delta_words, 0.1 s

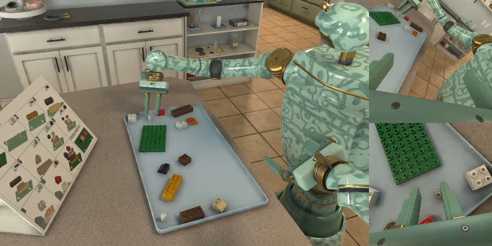R -133 656 1038, -10 83 -56, -98 1 18, 31. L 251 461 566, -32 26 91, 83 -40 40, 110. Base. Camera 707, 0 57 82, 100 0 0

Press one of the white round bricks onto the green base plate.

R left 4 down 4 away 2 tipaway 0 L right 0 B500500500
